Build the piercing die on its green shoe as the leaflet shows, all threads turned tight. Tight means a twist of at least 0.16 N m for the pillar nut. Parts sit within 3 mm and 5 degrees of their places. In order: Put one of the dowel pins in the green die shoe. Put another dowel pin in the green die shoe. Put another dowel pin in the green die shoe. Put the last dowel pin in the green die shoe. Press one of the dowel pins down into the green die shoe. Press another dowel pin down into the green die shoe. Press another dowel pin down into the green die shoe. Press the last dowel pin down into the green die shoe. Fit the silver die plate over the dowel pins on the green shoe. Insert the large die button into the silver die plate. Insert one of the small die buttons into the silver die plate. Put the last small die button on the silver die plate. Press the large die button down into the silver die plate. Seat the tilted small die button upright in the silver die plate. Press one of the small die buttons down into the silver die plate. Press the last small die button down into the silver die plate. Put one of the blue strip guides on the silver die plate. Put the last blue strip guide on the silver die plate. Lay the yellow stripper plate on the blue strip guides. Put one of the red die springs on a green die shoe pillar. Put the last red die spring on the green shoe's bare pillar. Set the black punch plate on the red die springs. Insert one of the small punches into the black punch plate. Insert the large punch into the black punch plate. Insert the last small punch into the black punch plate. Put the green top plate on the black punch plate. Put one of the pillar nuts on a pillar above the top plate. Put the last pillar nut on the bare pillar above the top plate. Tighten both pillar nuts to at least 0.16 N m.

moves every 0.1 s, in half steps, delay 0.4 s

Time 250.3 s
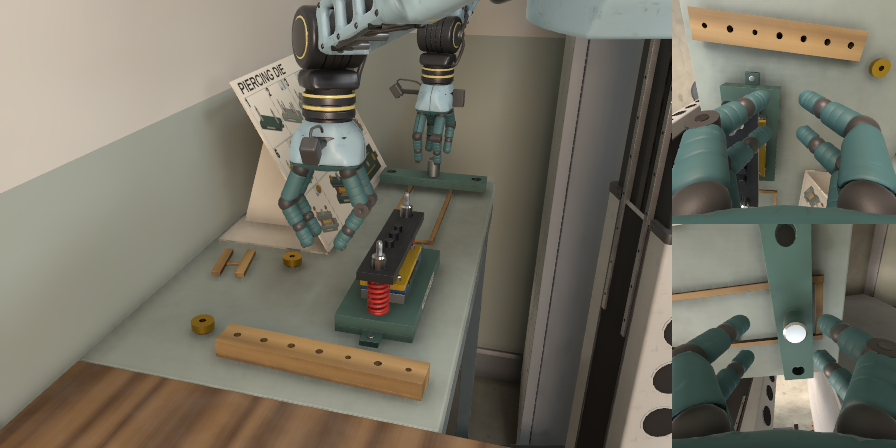C523 R540595551500600499539501592057t518463631i519536631m481536631r481463631e575495603 L492580422498600490402500522024t519520631i519480631m481480631r481520631e529497365

L453512445
L475508470
hold
hold
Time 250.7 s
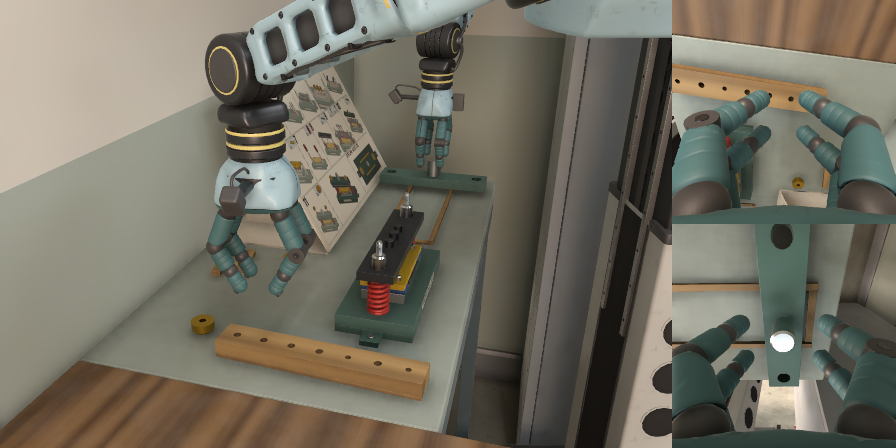C523 R541598554501600500528500596057t518463631i519536631m481536631r481463631e575495603 L473584401500600498401501517024t519520631i519480631m481480631r481520631e532498363

hold
hold
hold
R502498498
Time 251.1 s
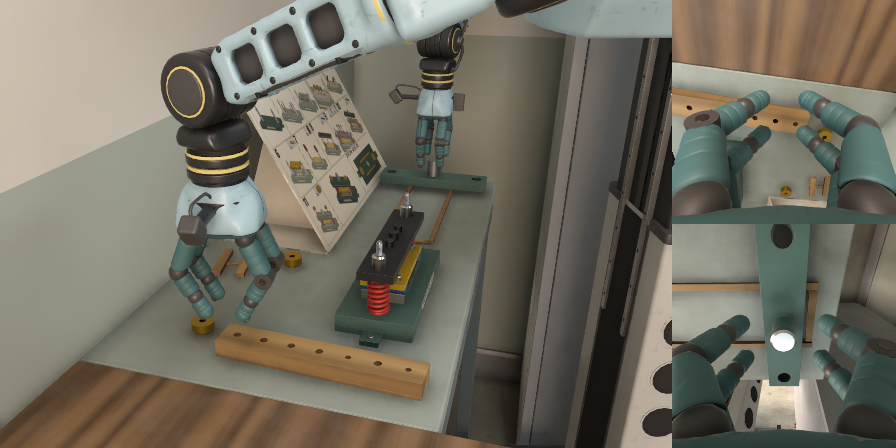C523 R541598554500600500529500596057t518463631i519536631m481536631r481463631e575495603 L467586394500600500401500516024t519520631i519480631m481480631r481520631e531499364

hold
R502498498
hold
hold
R502514500
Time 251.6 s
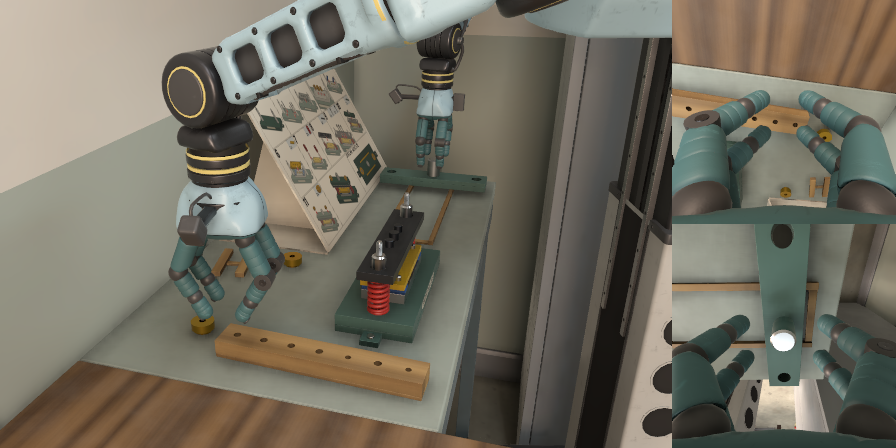C523 R541598554500600500529500596057t518463631i519536631m481536631r481463631e575495603 L467586394500600500401500516024t519520631i519480631m481480631r481520631e531499364

R504530497
R504544497
R506548499e450516492
R504544499e460520492
R504540497e471520494
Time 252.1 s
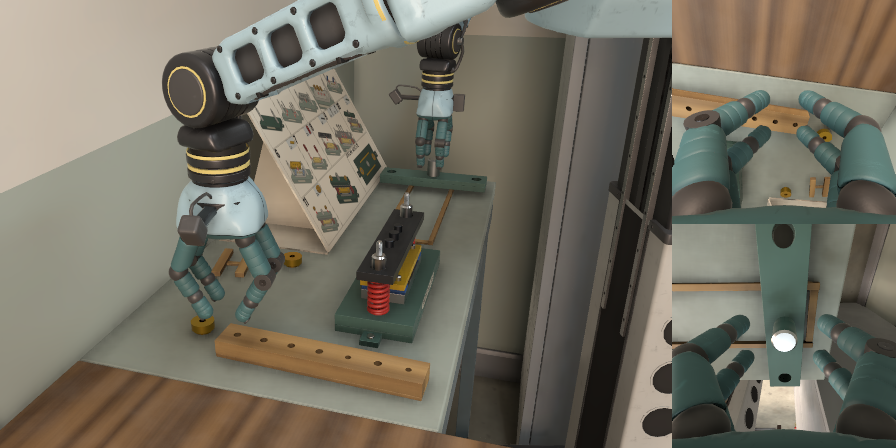C523 R541599554500600500529500596057t518463631i519536631m481536631r481463631e574495603 L467586394500600500401500516024t519520631i519480631m481480631r481520631e531499364

R504526497500500502500
hold
hold
hold
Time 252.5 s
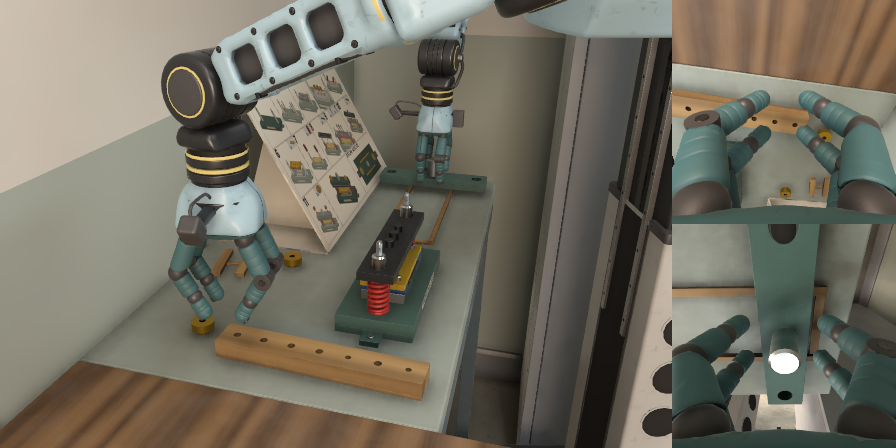C523 R541606553501600500528500596057t518463631i519536631m481536631r481463631e566497602 L467586394500600500401500516024t519520631i519480631m481480631r481520631e531499364

hold
R502500502t500512500i500489501m500489501r500512500
R503500504
Rt500504499i500494499m500494499r500506499
Rt500511496i500479494m500479494r500519494
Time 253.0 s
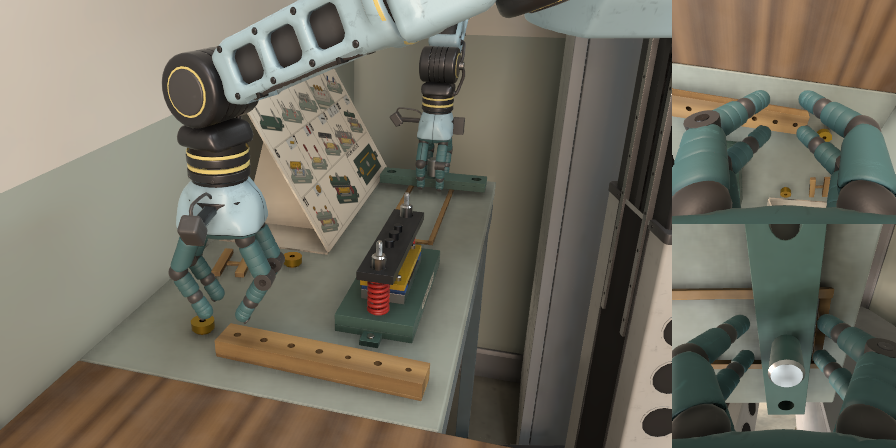C523 R542609553500600500529500596057t518463631i519536631m481536631r481463631e564499601 L467586394500600500401500516024t519520631i519480631m481480631r481520631e531500364

Rt500524491i500463484m500463484r500535485
Rt500530487i500456477m500456477r500544477
Re510504500
R502496500t500529488
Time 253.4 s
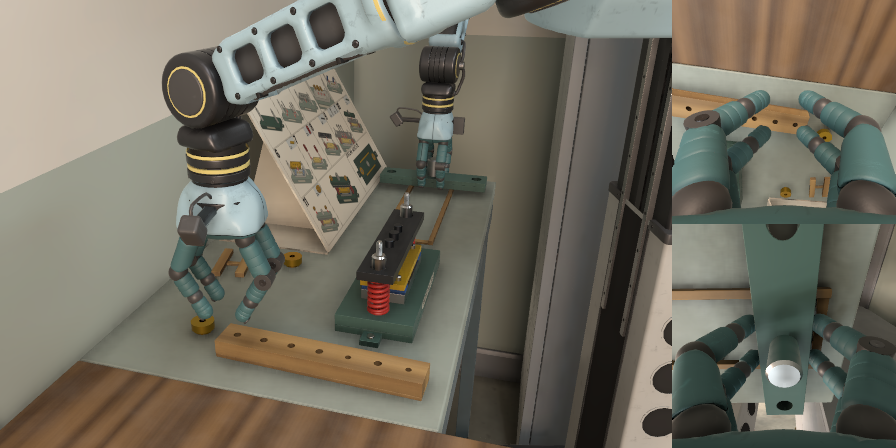C523 R542609554500600500528500596043t518470631i519529631m481529631r481470631e564499601 L467586394500600500401500516024t519520631i519480631m481480631r481520631e531500364

Rt500528489r500542478
hold
R502494500
R502492500
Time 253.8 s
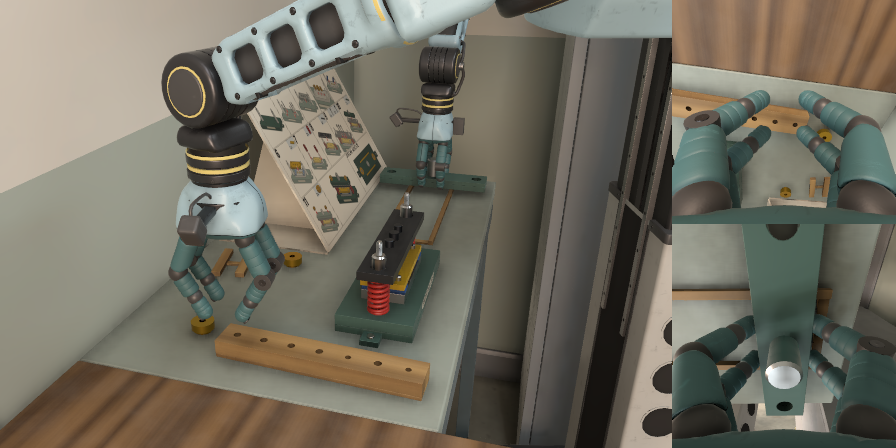C523 R542609554500600500528500596039t518473630i519528631m481528631r481472630e564499601 L467586394500600500401500516024t519520631i519480631m481480631r481520631e531500364

R499488496
R499480492
R495466479
R492454461
R484446438500502500500
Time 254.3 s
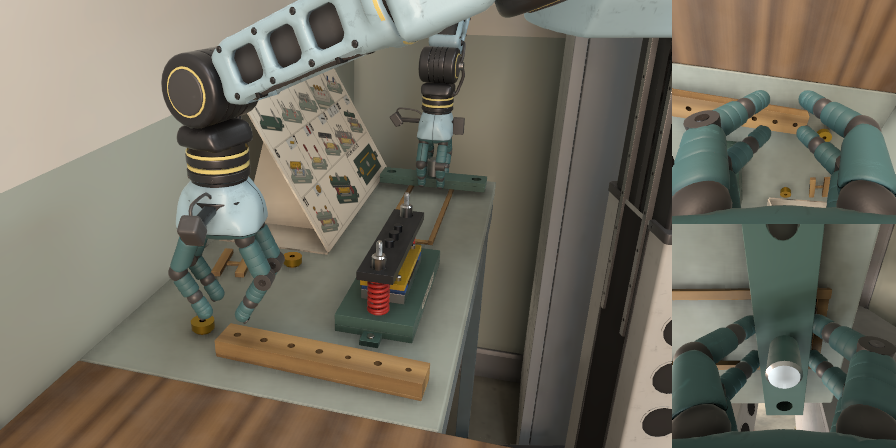C523 R542609554500600500528500596039t518473630i519528631m481528631r481472630e565500601 L467586394500600500401500516024t519520631i519480631m481480631r481520631e531499364

R477444419500504500500
R467434396500508500500e436530482 L502500498
R461434381500512500500e412540467
R458436371500516500500e393546450
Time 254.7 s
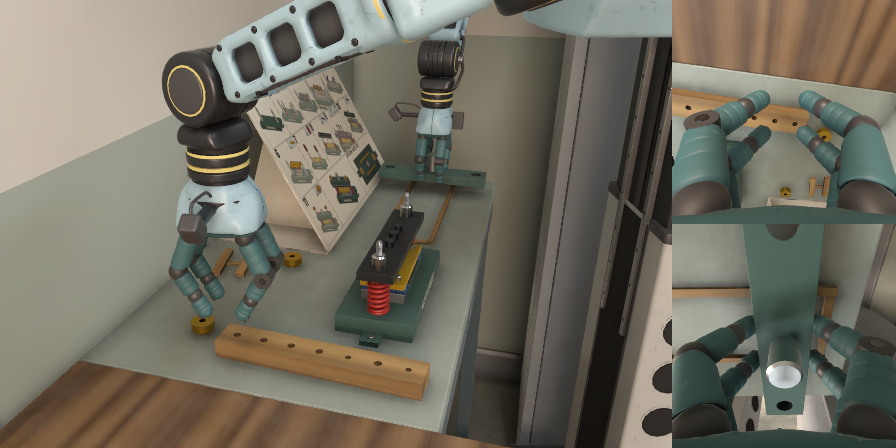C523 R540605550500600500529500596039t518473630i519528631m481528631r481472630e566499601 L467586394500600500401500516024t519520631i519480631m481480631r481520631e531499364

R455444369500520500500e383546435
R456448371498524502500e387542423
R454450372498528502500e391536412
R454450374498532502500e402534404
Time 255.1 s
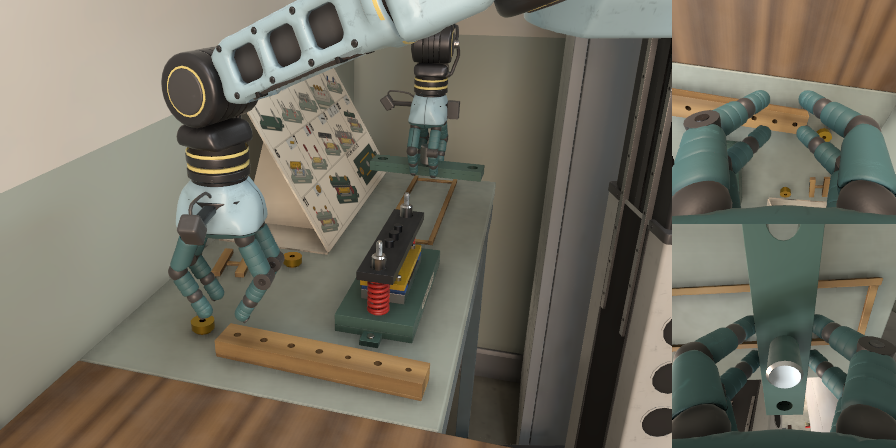C523 R536597536500600500532500595039t518473630i519528631m481528631r481472630e556503599 L467586394500600500401500516024t519520631i519480631m481480631r481520631e531500364

R454452374498536500500e409528397
R456452371498540500500e420528391
R456454371498544500500e429524386
R456452371498548502500e439520382
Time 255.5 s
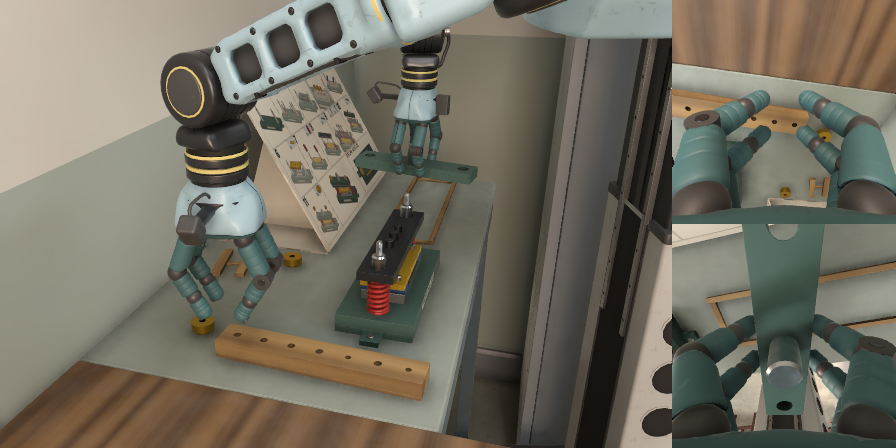C523 R527589512500600501546499589039t518473630i519528631m481528631r481472630e537511587 L467586394500600500401500516024t519520631i519480631m481480631r481520631e531499364

R458454373498552502500e445506379
R460452373498558502500e453498378
R461452370498564502500e464498374
R469452367498574500500e475500368
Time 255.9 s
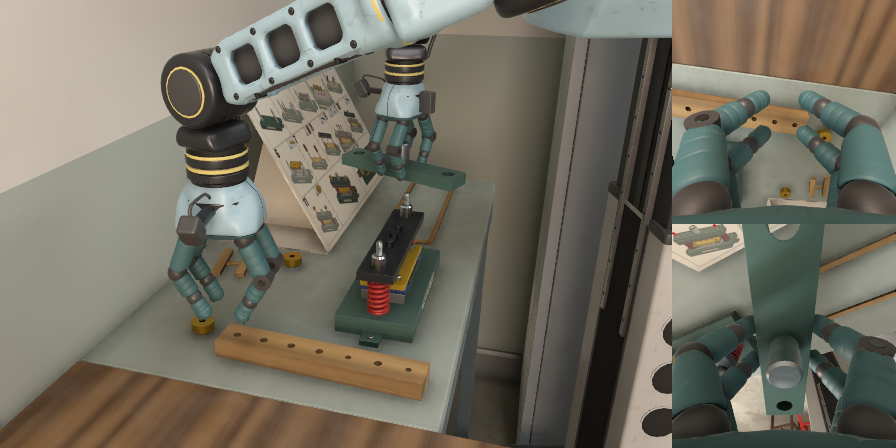C523 R519582491501600501566499575039t518473630i519528631m481528631r481472630e523516569 L467586394500600500401500516024t519520631i519480631m481480631r481520631e531499364

R477454366498582500500e487500366
R494468382498588502500
R507484402498590502500
R522510434498584502500
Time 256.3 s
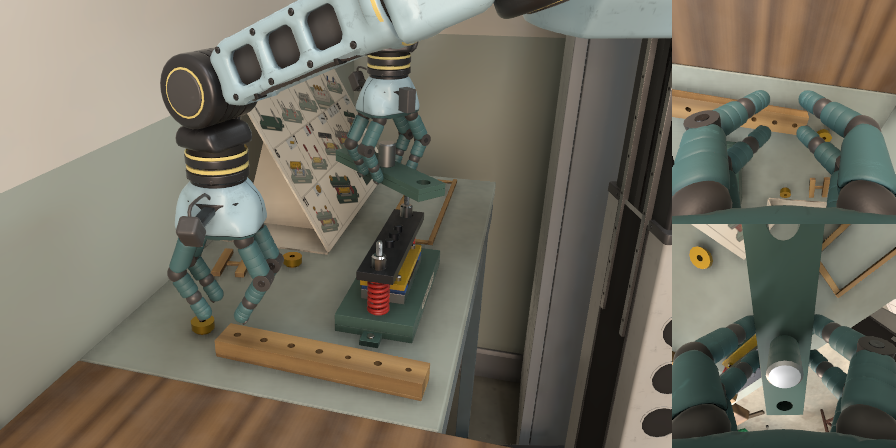C523 R511576470500600501587499549039t518473630i519528631m481528631r481472630e515518548 L467586394500600500401500516024t519520631i519480631m481480631r481520631e531499364

R530528457498572502500
R525540480498550502500
R515542494498530502500
R506538501498514500500
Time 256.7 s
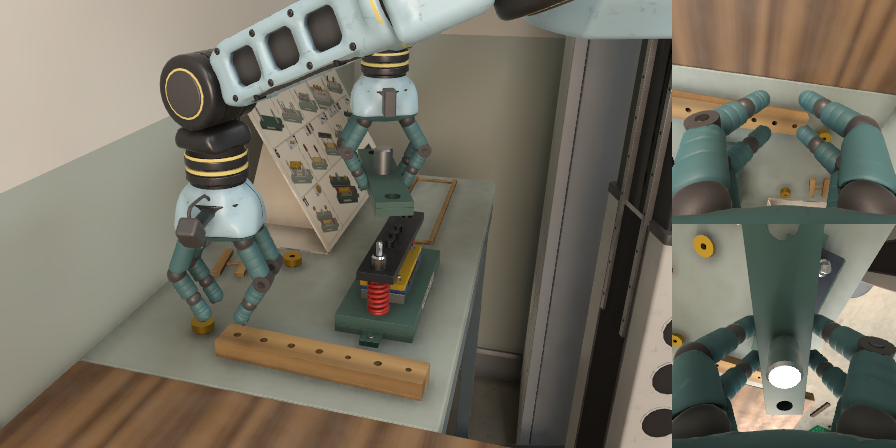C523 R510573450501600501600499502039t518473630i519528631m481528631r481472630e514519528 L467586393500600500401500516024t519520631i519480631m481480631r481520631e531499364

R502532502
R502518502500502500500
R503506504
hold
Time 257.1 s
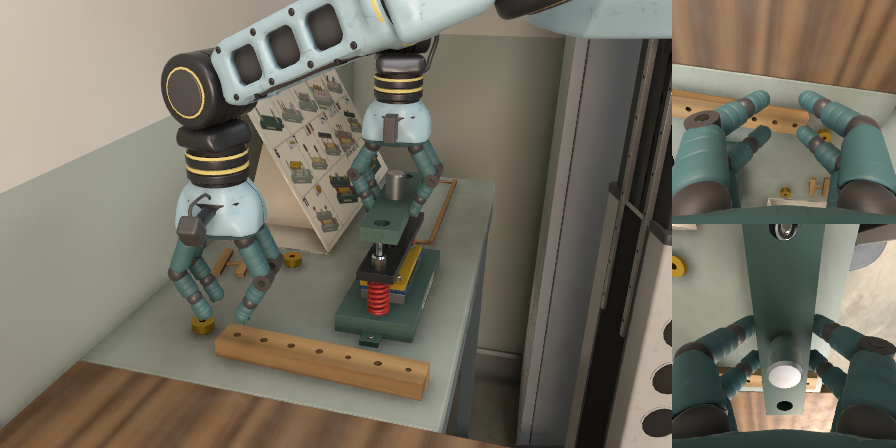C523 R513580445500600501596500473039t518473630i519528631m481528631r481472630e517523522 L467586394500600500401500516024t519520631i519480631m481480631r481520631e531499364

hold
hold
hold
hold
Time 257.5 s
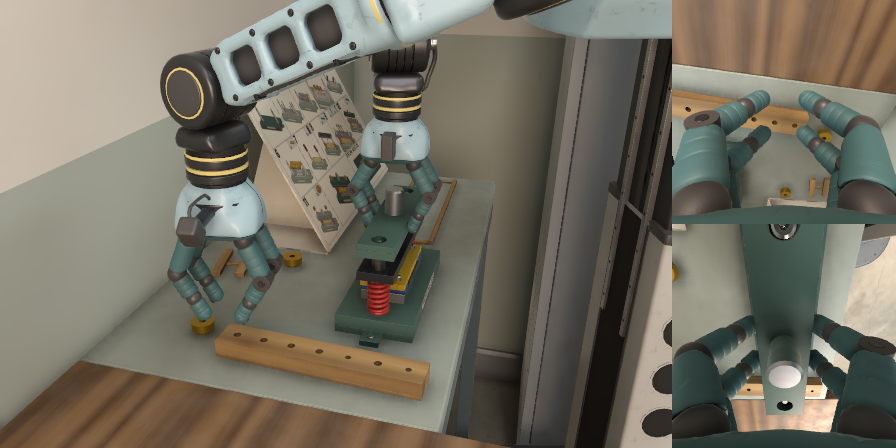C523 R513584445500600501596500472039t518473630i519528631m481528631r481472630e518525522 L467586394500600500401500516024t519520631i519480631m481480631r481520631e531499364

R504492501
R505496503
R505500503
R503504504
R502506502
R502506502
R502506502
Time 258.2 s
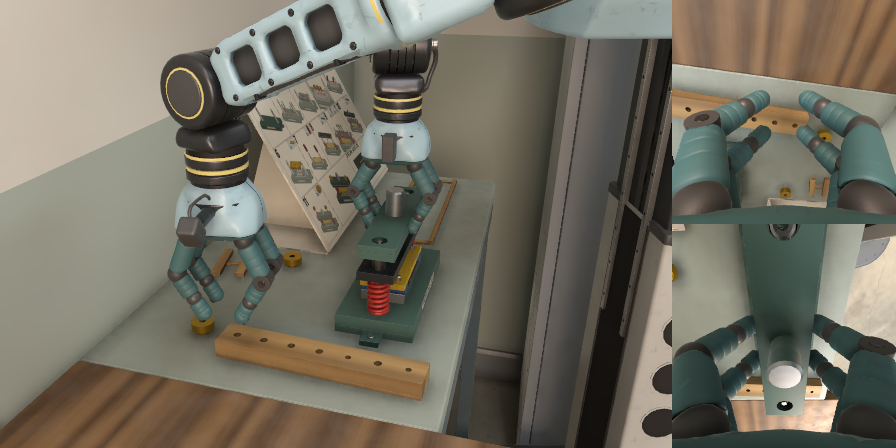C523 R513585445500600500596500472039t518473630i519528631m481528631r481472630e518525522 L467586394500600500401500516024t519520631i519480631m481480631r481520631e531499364

R502504502
R502504502
R502500502
hold
